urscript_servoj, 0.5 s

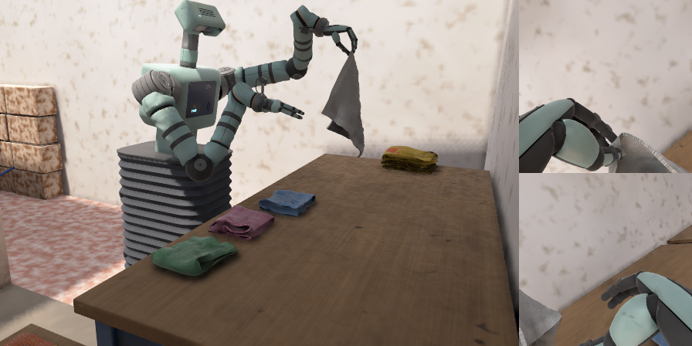R joints 43 8 -32 131 16 -118 152, 508 -36 1063, 72 60 -35, 64 -77 0, 57, tips 13 4 105, 18 75 106, 3 73 106. L joints 101 41 -41 87 71 -114 92, 640 101 1267, 49 5 -87, -86 -9 -50, 3, tips 12 -30 105, 18 -48 105, 3 -45 106. Torso joints 219. Base. Camera 1004 -1350 1214, -42 87 -25, 90 44 1
servoj([0.7434, 0.1463, -0.5531, 2.2835, 0.2863, -2.0668, 2.6474]) # right
rq_move(74) # right
set_thumb([0.013, 0.004, 0.105]) # right
set_index([0.018, 0.075, 0.106]) # right
set_middle([0.003, 0.073, 0.106]) # right
servoj([1.7583, 0.7171, -0.7095, 1.5208, 1.2468, -1.9973, 1.6041]) # left
rq_move(245) # left
set_thumb([0.012, -0.030, 0.105]) # left
set_index([0.018, -0.048, 0.105]) # left
set_middle([0.003, -0.045, 0.106]) # left
set_torso([0.219])
set_base([0.000, 0.000, 0.0000])

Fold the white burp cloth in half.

servoj([0.9301, -0.0910, -0.5713, 2.0133, 0.2200, -2.3533, 2.8046]) # right
rq_move(132) # right
set_thumb([0.013, 0.019, 0.103]) # right
set_index([0.018, 0.063, 0.105]) # right
set_middle([0.003, 0.066, 0.105]) # right
rq_move(255) # left
set_thumb([0.013, -0.033, 0.104]) # left
set_index([0.018, -0.046, 0.105]) # left
set_middle([0.004, -0.043, 0.105]) # left
